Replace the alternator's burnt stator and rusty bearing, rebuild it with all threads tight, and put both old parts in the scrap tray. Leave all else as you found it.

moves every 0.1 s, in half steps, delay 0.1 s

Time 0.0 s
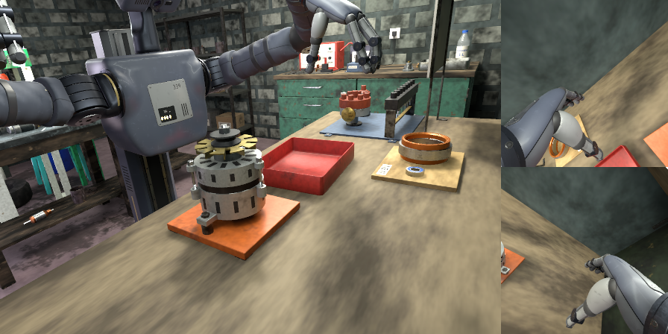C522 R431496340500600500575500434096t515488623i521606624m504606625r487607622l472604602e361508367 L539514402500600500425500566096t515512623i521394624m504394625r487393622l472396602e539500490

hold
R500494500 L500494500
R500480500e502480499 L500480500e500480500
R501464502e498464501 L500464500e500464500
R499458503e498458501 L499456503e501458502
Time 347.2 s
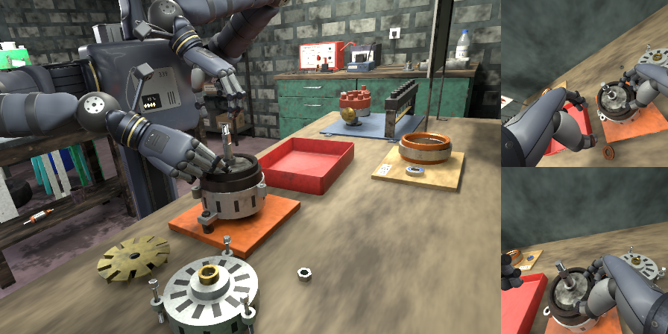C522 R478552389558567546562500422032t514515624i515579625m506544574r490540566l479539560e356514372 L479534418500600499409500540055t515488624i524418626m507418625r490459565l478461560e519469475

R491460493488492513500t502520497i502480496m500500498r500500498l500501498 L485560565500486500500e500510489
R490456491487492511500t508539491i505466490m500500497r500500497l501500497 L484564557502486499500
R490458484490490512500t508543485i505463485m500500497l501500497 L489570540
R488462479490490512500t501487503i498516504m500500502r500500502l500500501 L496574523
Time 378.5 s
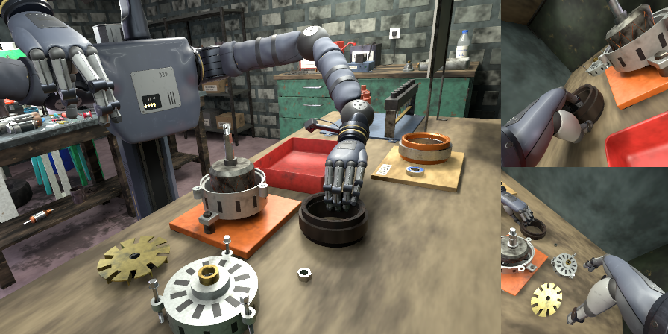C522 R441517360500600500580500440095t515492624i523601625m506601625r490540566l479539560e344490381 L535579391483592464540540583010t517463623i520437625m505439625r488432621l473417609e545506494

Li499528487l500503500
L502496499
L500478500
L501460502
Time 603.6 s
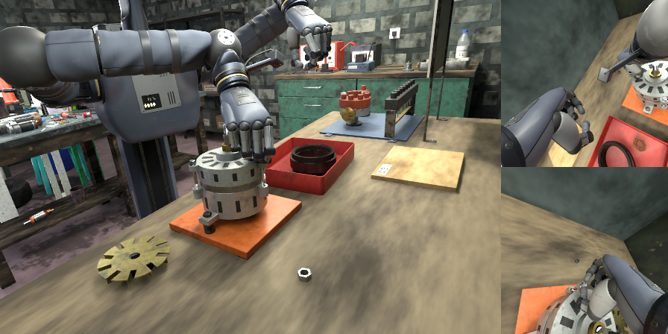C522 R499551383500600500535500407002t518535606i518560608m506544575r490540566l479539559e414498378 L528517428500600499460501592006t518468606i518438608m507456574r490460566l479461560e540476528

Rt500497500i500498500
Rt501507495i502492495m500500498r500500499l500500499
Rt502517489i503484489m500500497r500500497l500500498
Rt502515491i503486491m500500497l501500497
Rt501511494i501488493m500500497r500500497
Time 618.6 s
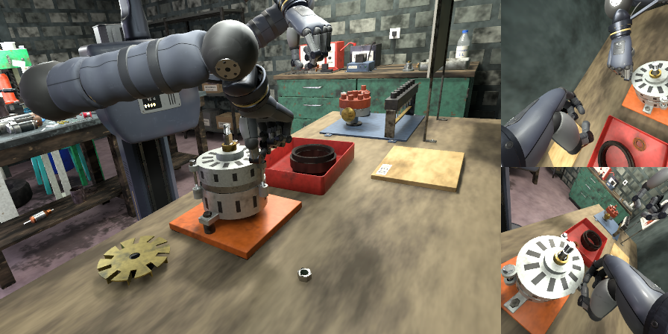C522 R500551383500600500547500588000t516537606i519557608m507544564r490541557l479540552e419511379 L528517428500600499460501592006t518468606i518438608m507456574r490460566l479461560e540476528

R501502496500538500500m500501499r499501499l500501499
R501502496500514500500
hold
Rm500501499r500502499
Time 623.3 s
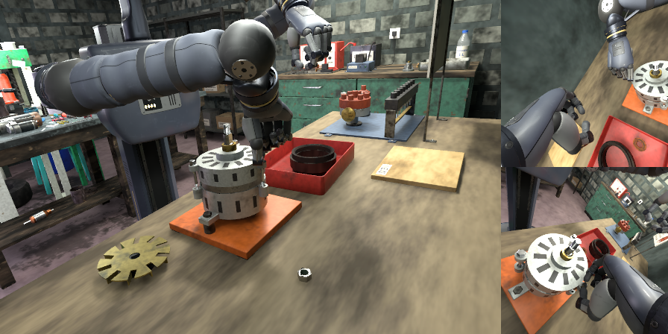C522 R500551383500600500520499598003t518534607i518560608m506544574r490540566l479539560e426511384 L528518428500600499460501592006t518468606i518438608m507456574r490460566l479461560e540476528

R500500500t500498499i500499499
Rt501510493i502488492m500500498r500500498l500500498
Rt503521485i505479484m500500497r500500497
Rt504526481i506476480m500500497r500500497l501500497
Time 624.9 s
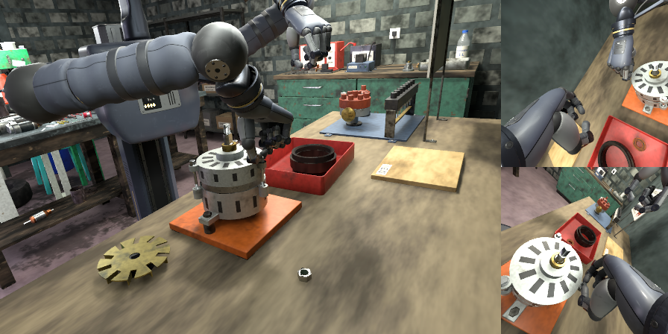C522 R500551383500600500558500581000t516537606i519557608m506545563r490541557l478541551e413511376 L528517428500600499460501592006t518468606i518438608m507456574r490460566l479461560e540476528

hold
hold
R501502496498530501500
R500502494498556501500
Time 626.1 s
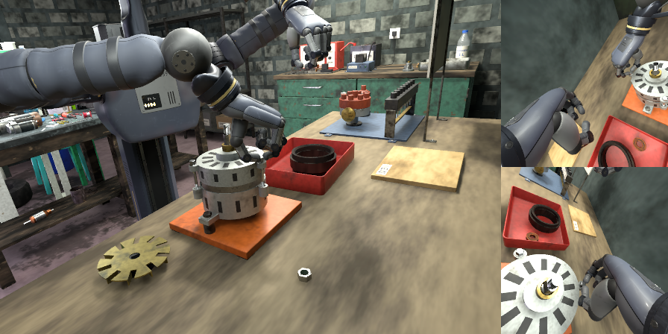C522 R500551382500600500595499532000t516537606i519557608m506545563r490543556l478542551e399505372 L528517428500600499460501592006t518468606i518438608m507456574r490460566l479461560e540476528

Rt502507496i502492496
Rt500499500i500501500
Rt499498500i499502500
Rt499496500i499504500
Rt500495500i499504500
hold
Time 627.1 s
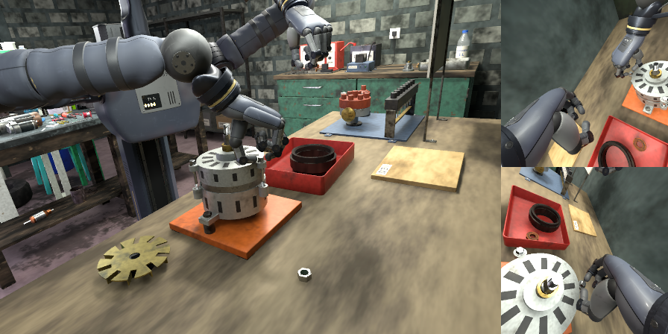C522 R500551381500600500595500532006t516532606i518562608m506543567r490542559l478541553e399505372 L528517428500600499460501592006t518468606i518438608m507456574r490460566l479461560e540476528

Rm500500502r500500503l500500503
Rt501500500m500500502r500500502l500500502
R500496500t500501499i500499499m500501502r500500503l501499503 L496500499i500501500
R500478500t500501500i500499500r500500502l501500501 L478508491501510502500
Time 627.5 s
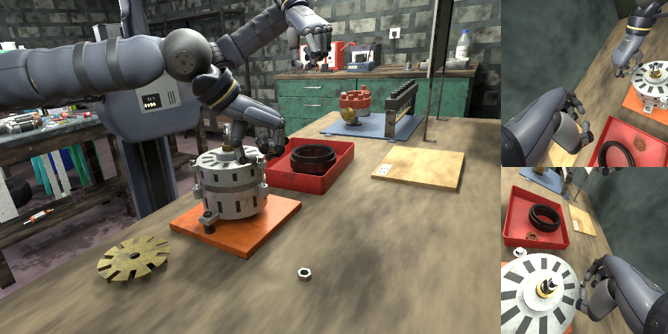C522 R500551381500600500595500532006t517531607i518562608m506543572r490541564l478540557e399505372 L528517428500600499460501592006t518468606i518438608m507456574r490460566l479461560e540476528

R495458498r500500501l501500501e499474503 L458518483501522502500
R480450492500502500500 L443526478500530500500
R462454484500504500500 L434530475500532500500
R439468477500506500500 L429534475500534500500e501502461
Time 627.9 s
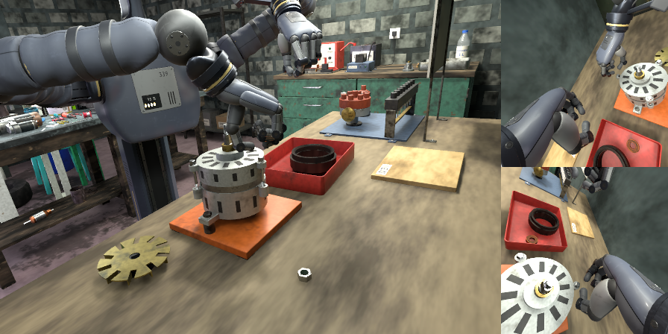C522 R499543381500600500595500531005t517532607i518562608m506544574r490541566l479540559e397501372 L520521424500600500474500596006t518468606i518438608m507456574r490460566l479461560e541476524

R419480476500508500500 L430534472500534500500e498500460
R409490497501508502500 L433532473500534500500e499504456
R412496521501508502500 L434532475500534500500e500508453
R424504538500508500500 L434534475501534502500e499510449
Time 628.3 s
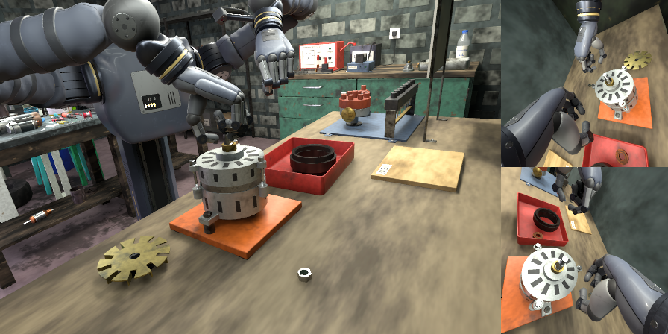C522 R482538377500600500597500526005t517532607i518562608m506544574r490541566l479539559e381499370 L505528418500600500499500600006t518468606i518438608m507456574r490460566l479461560e541477515

R441510543500506500500 L434534477499534503500e496512448
R464522530501504502500 L446536479498530501500
R484528514 L458540483500524500500
R496520506 L474540488501514502500
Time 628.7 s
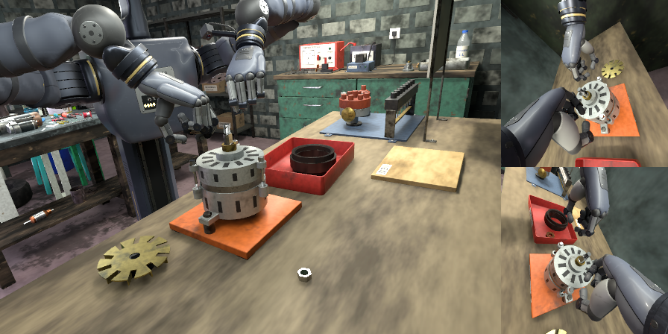C522 R469541385500600499598500521005t517532607i518562608m506544574r490541566l479539559e367499371 L491536413500600500524500597006t518468606i518438608m507456574r490460566l479461560e540479504

L490536495
R500500500 L496522499
hold
hold
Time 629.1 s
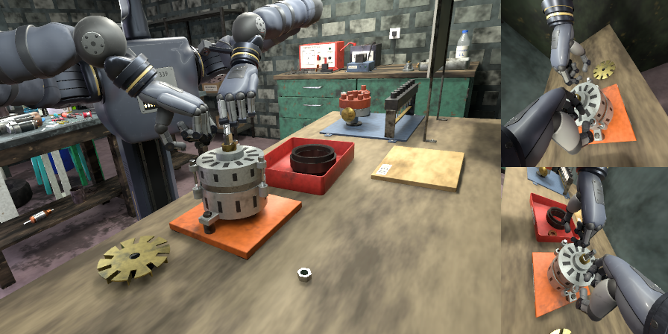C522 R469543385500600500598500521005t517532607i518562608m506544574r490541566l479539559e367501371 L487543412499600501530499595006t518468606i518438608m507456574r490460566l479461560e540482500

hold
R500516500 L503516501499500498500
R500530500 L503530501
R499534498 L502534499498502501500
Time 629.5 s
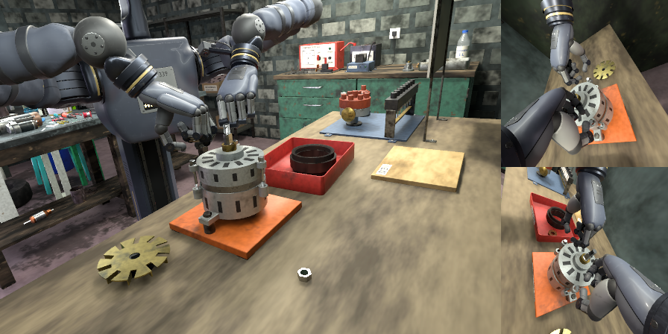C522 R468545385500600500598500521005t517532607i518562608m506544574r490541566l479539559e367501371 L487545412500600500530500595006t518468606i518438608m507456574r490460566l479461560e541483499

R499530498 L502530499e501506496
R500518500 L500520500e499500496
R501506502 Le499500498
hold
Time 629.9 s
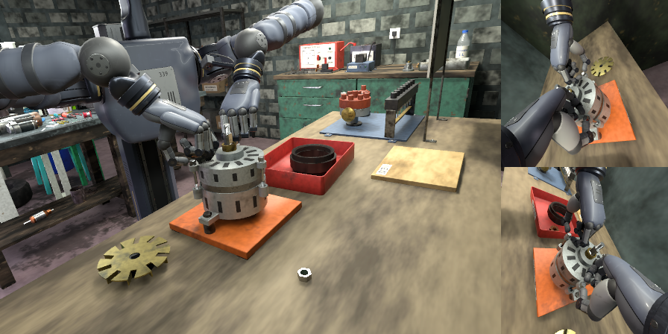C522 R468551385500600500598500521005t517532607i518562608m506544574r490541566l479539559e366504371 L488551412500600500531500595006t518468606i518438608m507456574r490460566l479461560e541485499

hold
Rt500504500i500496500 Lt499496500i500504500
Ri501495500 Li501505500
Ri501495500 Lt500496500i501505500
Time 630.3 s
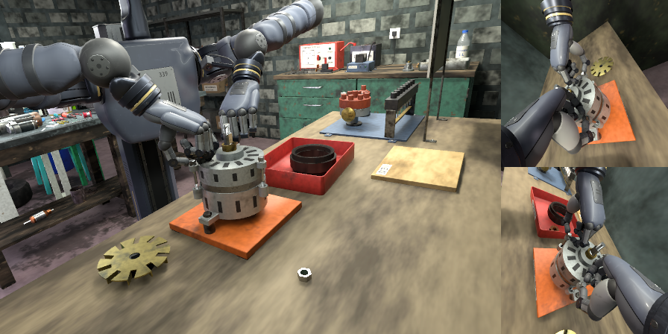C522 R469551385500600500598500521003t517534607i518560608m506544574r490541566l479539559e367504371 L488551412500600500531500595003t517466607i518440608m507456574r490460566l479461560e541485499

Rt500498500i501495500 Lt500502500i500505500
Rt501503497i501495497 Lt501497497i501505497
Rt502515490i503485490m500500498r500500498l500500498 Lt502485491i503514490m500500498r500500498l500500498
Rt504525482i505478481m500500497r500500497 Lt503475483i505521482m500500497r500500497l501500497
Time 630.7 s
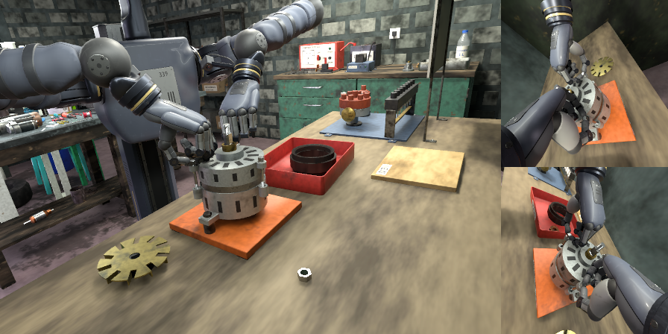C522 R469551385500600500598500521000t518535606i519556608m506544574r490541566l479539559e367504371 L488551411500600500531500595000t518465606i519444608m507456574r490460566l478461560e541485499

Rt504526481i506476479m500500497r500500497l500500497 L501498502499500498500t504474481i506524480m500500497r500500497
Rt504527480i506475479m500500497r500500497 Lt504473480i506525479m500500497r500500497l501499497
Rm500500497r500500497l501501498 Lt504473480m500500497r500500497
Ri506474478m500500497r500500497l501501498 Li506526478m500500497r500500497l500500498
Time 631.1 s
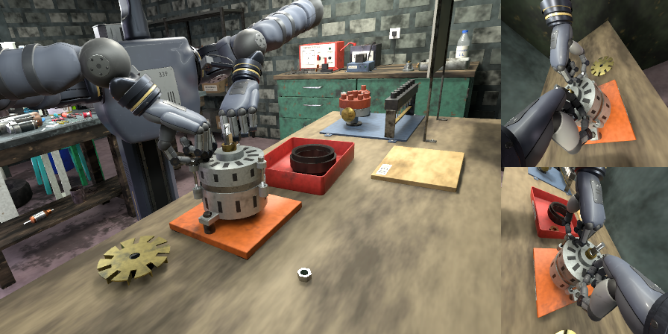C522 R468551385500600500598500521000t517536606i519556608m507544570r490540562l479540556e367504371 L488551412501600499531500595000t518464606i519444608m507456570r490460562l479460556e541484499

Rm500500497r500500497l500501498 Lm500500497r500500497l500500498
hold
R500500500500504500500i506474477m500500497r500501497l500500498 L500500500500504500500m500500497r500499497l500499498
R500500500500528500500e491480503 L500500500500528500500
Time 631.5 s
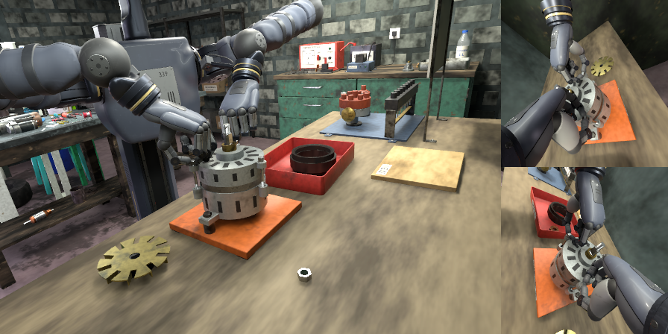C522 R468551385500600500598500521000t518537606i519556608m507544566r490540559l479541553e366504371 L488551412501600499531500595000t518464606i519444608m507456566r490460559l479460553e541484499

R497500499500554500500m500500497l500501498 L497500499500556500500m500500497l500499498
R497500499500566500500 L498500501500568500500m500499498r499499499
R497500497500564500500m500501498r499501499 L496502501500566500500
R499500496500542500500 L494502502500542500500i507527476r500499499l500499499
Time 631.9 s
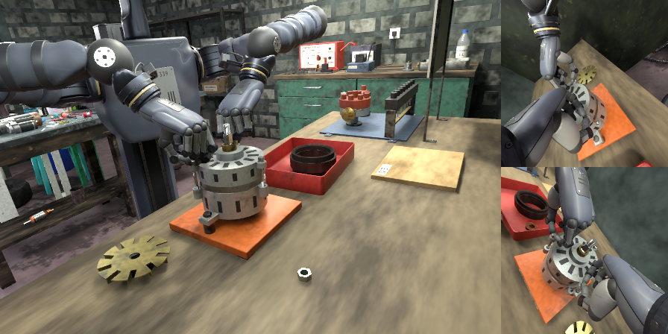C522 R468551385500600500598500482000t516537606i519557608m507544563r490541557l478542551e365499371 L488551411500600499565501576000t520463607i518443609m507455563r490458557l478459551e543492498

L495502504
L495502504502504499500
hold
hold
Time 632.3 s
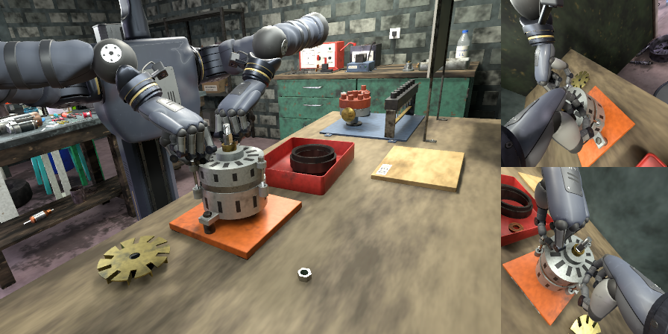C522 R468551385500600500596500470000t516537606i519556608m507545562r490542556l478542551e366498371 L488551411500600499574501568000t521463607i518443609m507455563r490458556l478458551e544497496

Rt505521486i505478484r500501500 Lt499479485i505522482r500499500
Rt501508496i501492495 Lt500492496i502509495
Rt500499500i500501500r500499500 Lt500501500i500499500r500501500
Rt500498500i500503500r500499500 Lt500502500i499498500r500501500
Rt500497500i500504500 Lt500503500i499496500
Rt500496500i500504500 Lt500504500i499496500
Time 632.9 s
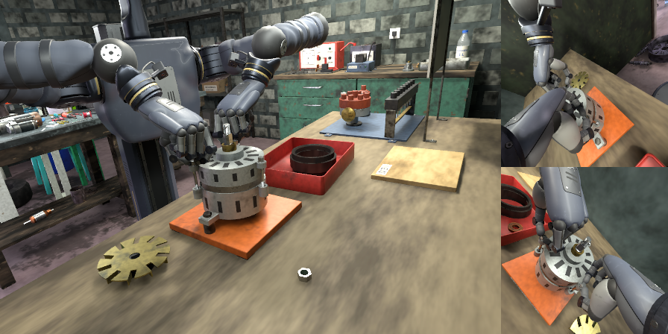C522 R468551385500600499595500470002t516535606i519558609m507545562r490542556l478542551e367498371 L487551412500600500574500567002t521465607i518442609m507455563r490458556l478458550e544497496

Ri500504500m500499505r500500503l501498502 Lt499504500i500496499m500501505r500502503l500502504
Rt501498500m500498507r500499504l501497503 Lt498502500i500498499m500501506r500501506l500501503
Rt501500500i499501499m500499508r500499507l500498505 Lt497500500i500500499m500500506r500501505l501502505
Rm500500506 Lm499500506l501501503
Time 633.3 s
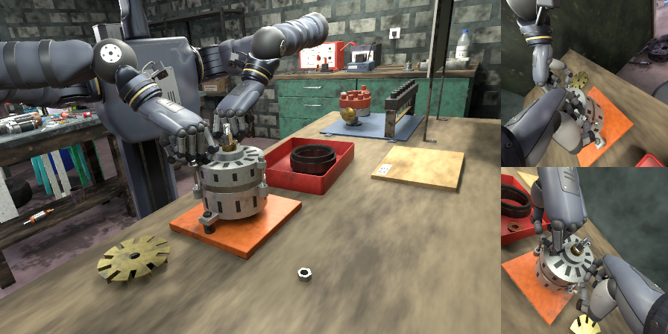C522 R468551385500600500595500470007t516531606i519562608m507544567r490541559l479540553e367498371 L487551412500600500574500567007t520469607i518437608m507456567r490460559l478460553e544497496

Rm500500505r500500504l500500502 Lm499500505r500500502
Rm500500502r500500502l501500502 Lm500501503r500500502l500500502
Rm500500502r500500502 Lm500500502
Rt500504500i500496500l501500503 Lt500496500i501504500r500500503l500500503
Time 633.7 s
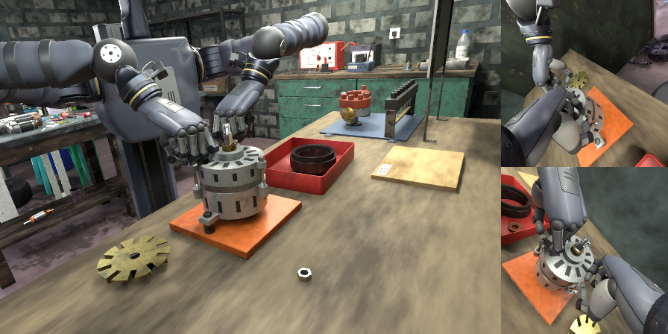C522 R468551385500600500595500470006t517532606i518563608m507543573r490540565l479539557e367498371 L487551412500600500574500567006t518468607i518437608m506457573r491460563l479461557e544497496

R499500503t501505500i501495500l500500502 L502500499t500495500i501505500
R499500504t500504500 L503500497i501505500
Rt500498500i500495500 Lt499502500i500505500
Ri500499500 Lt500497497i501505497
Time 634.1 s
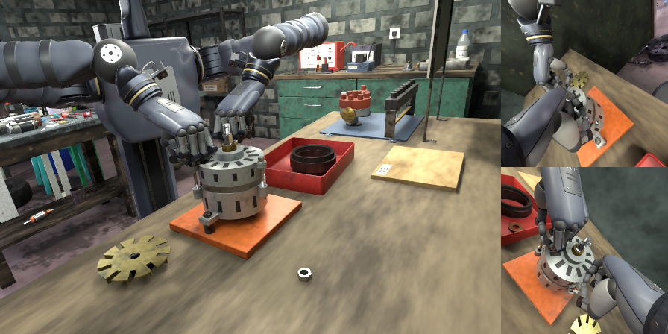C522 R468551385500600500595500470001t517535607i519558608m507543574r490540566l478539560e367498371 L487551411500600500574500567001t518465607i519442609m506456574r491460566l478461559e544497496

Rt502509494i502491494m500500498r500500499l500500499 Lt502485490i503515490m500500497r500500498l501500498
Rt503520487i504482486m500500497r500500497l501500497 Lt503475483i505522482r500500497
R500500500500504500500t503522486i505479484m500500497 L501500502500504500500t504476483i505522482m500500497l501500497
R500500500500524500500t503518489i504482487m500500497r500500497l501501497 L501500502500524500500t503478486i505521485m500500497r500500497
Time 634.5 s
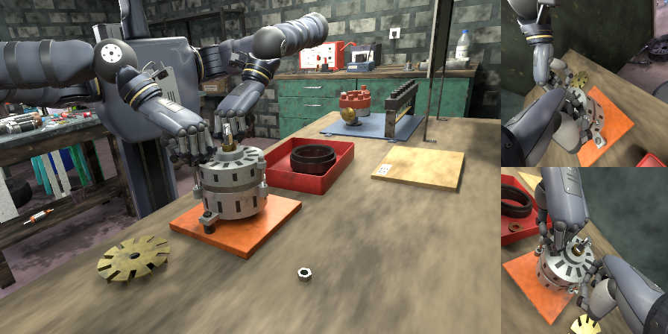C522 R468551385500600500595500470000t518536605i519557607m507543572r490540564l479539558e367498371 L487551411500600500574500567000t518464606i519443608m506456571r491460563l479461558e544497495

R498500501500546500500t502517490i503482488m500500497r500500497l501501497 L499500503500546500500t503482489i504518488m500500497l501500498
R497500499500556500500t503520487i505479485m500500497e530480500 L499500503500556500500t501487492i503514491m500500497r499500497l500500498e491524469
R497500499500554500500t504522485i505477483m500500497r500500497l500500498 L497500503500554500500t501485491i504517489m500500497r499500497l500500498
R497502499500534500500t505525482i505475480m500500497l500500498 L498500505500534500500t501483489i504519486m500500497l500500498
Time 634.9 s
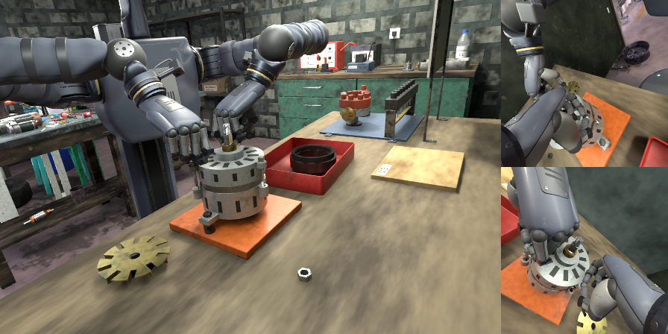C522 R468551385500600500580500441000t516536606i519557608m507543568r490540561l479540554e371496371 L487551411500600499592500539000t519463606i518443608m506456568r490460560l479460555e543501491

Rt506526480i506475478m500500497r500501497l500500498 Lt501481487i505521484m500500497r500499497l500499498
Rm500500497l500501498 Lt502478485i506524481m500500497l500499498
R499502498r500501498 Lt502476482i506525478m500499498l500499498
R499502498501506502500m500501498r500501498l500501499 L498502505502504499500t503475481i507526477r500499499
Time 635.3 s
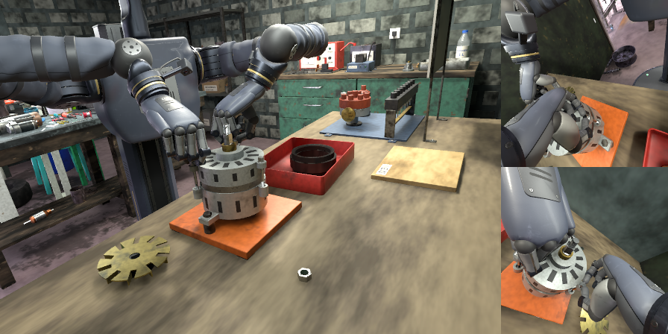C522 R468551385501600500574500433000t516536606i519557608m507544564r490541558l479540552e374495371 L487551411500600499595500530000t519463606i518443609m506456564r490459557l478459552e542503488

R497502499501526502500 L498502505502524499500m500499499l500499499
R498502501500546500500 L498502507500546500500t502475481r500498499
R499502503500554500500r499502499l500501500e553482504 L498502507500556500500
R501502502498552501500 L499502509502554499500
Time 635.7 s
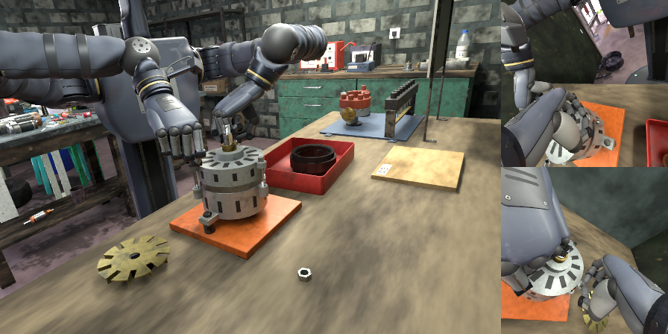C522 R467551385501600500557500418000t516536606i519556608m507545563r490542556l478541551e378493371 L487551411500600499600501509000t520462606i518442609m506455563r490458556l478458551e541505484

R501502502499534503500 L499502509501536497500
hold
hold
R503502503500524500500 L502502510500526500500e490498484
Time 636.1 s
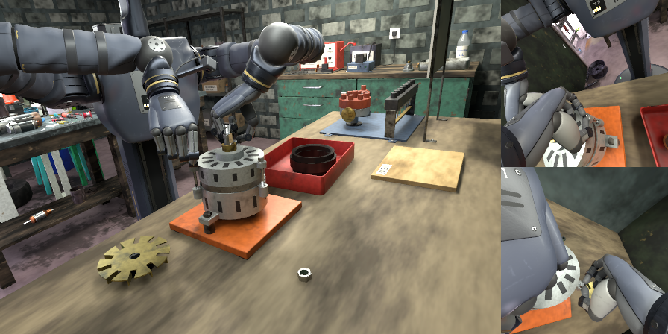C522 R467551385500600500539500408000t515536606i519556608m507545563r490543556l478542551e385491372 L487551411500600499599500488000t520462606i518442609m506455563r490457556l478458551e537506478

R503502503500548500500 L502502510500550500500e477496466
R506502504501556502500 L504502511502558499500i507527476
R506502504501554502500 L504502511502554499500
R506502504500534500500t509526479i506476480 L506502511502534499500
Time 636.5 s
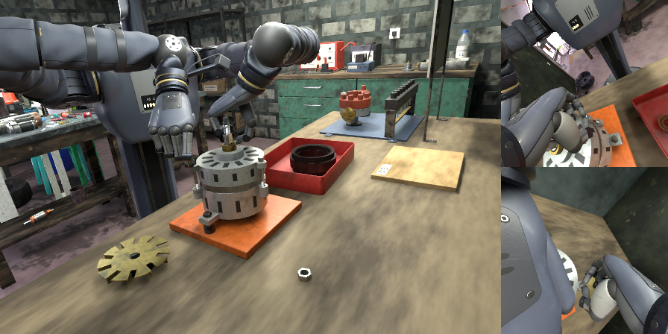C522 R467550386500600500507500400000t513536606i519555608m507545563r490543556l478542551e393490374 L487551411500600499590500457000t520463607i518442609m506455563r490457556l478458551e533506472

hold
R505502502501502502500 L505504509499504498500
hold
hold
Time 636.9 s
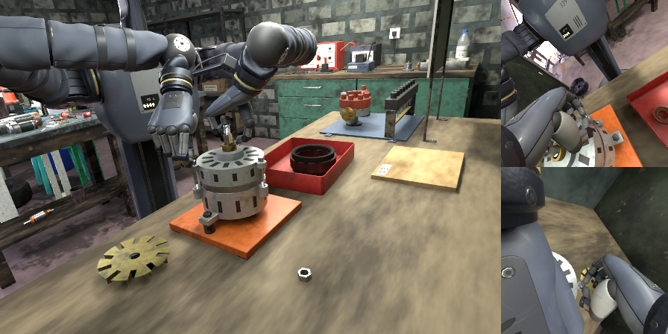C522 R467550386500600500496500400000t513537606i519555608m507545563r490543556l478542551e397490375 L487550411500600499586499448000t520463607i518442609m506455563r490457556l478458551e531507469

Rt508521485i505481486 L503502503502502499500t500480486i505523482
Rt503508496i502493496 L500502500t500493496i502509495
Rt500499500i500501500 L499502498t500501500i500499500
Rt500497500i500502500 Lt500502500i500498500
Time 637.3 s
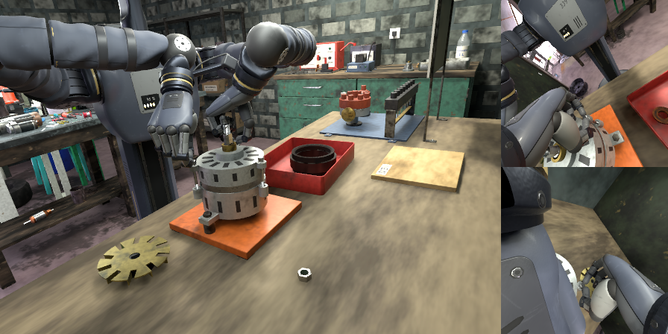C522 R466550386500600500496500400000t513537606i519555608m507545563r490543556l478542551e397490374 L486550411500600500585500448000t520464607i519442609m506455563r490457556l478458551e530507469

Rt500496500i499503500 L502502499t499503500i499496500
R505502502t500495500i499504500 Lt499505500i499496500
Rt502497500i499505500m500499505r500498504l501498503 Lt499504500i500496499m500501505r500500503l500502504
Rt503499500m500500506r500499503l500499503 Lt499502500i500499499m500502507r500501504l500501503
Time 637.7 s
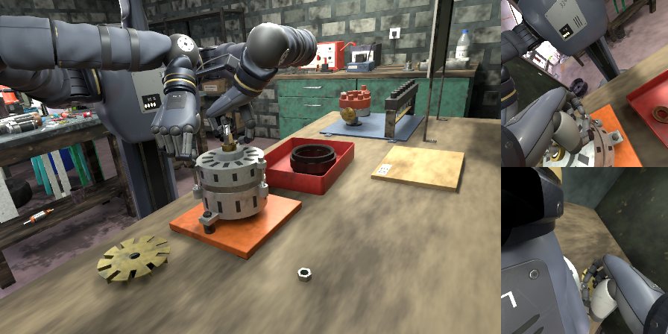C522 R468551386500600500497500400005t513532606i518560608m507544563r490543556l478542551e398491375 L487551411500600500585500448006t520468607i518438609m506455563r490457556l478458551e530507469

R498500501t503500500m500500506r500498506l500499504 Lt498500500m500502508r500502507l501502506
R498500501t502500500m499500506r500499504l500499502 L499500498m500500506r500501504
Rm499499505r500500504l500500502e496492501 Lm500499504r499499503l501501504
Rt501500500m500500502r500500502l501498503 Lm500500502r500500502
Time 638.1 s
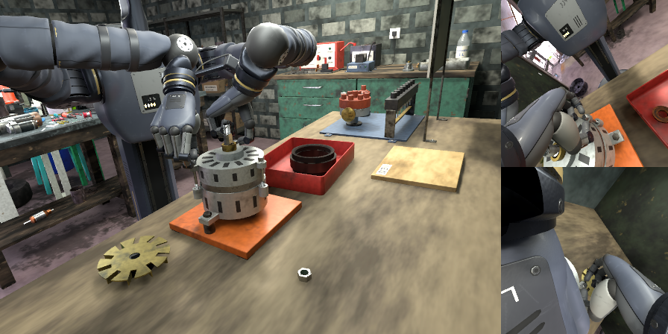C522 R467551386500600500497500400007t517531606i518563608m506544572r490541562l478540555e398491375 L487551411500600500585500447006t518469607i518437608m506457572r490459563l479461557e530507468

Rm500500502r500500502 L498498501m500500502r500500502
Ri500499500r500500502l501499503 Ll500500501
R497488499500492500500r500500502 L501492502500492500500r500501501
R493468498500480500500 L501480502500476500500
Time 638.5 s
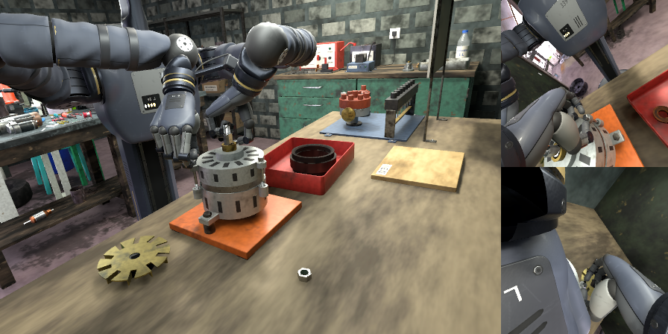C522 R467551386500600500497500400006t517532606i518563608m506543574r490541565l479539559e398490375 L486551411500600500585500448006t518468607i518437608m506457574r490459565l479461559e530507468

R486454497500470500500r500499501 L500470506500466500500r500501501e522480530
R478450493500466500500 L499468509500462500500e524478536
R472452487499466498500 L500470513500462500500e525482540
R467454484499466498500 L501472515500464500500e526486542
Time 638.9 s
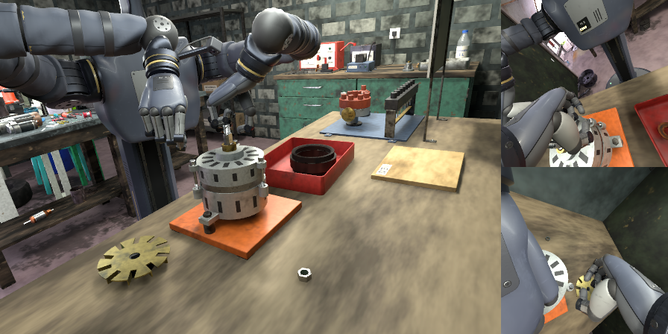C522 R464541385500600500520500402006t517532606i518562608m506543574r490540566l479539559e388486374 L486544412501600500596499471007t518468607i518437608m506457574r490460566l479461560e534503474

R464456483500466500500 L502472516500464500500e525482544
R461460486500466500500 L502474518500462500500e523482547
R461466486500468500500 L505476519501462502500e521484548
R465470485500470500500 L506474517499464503500
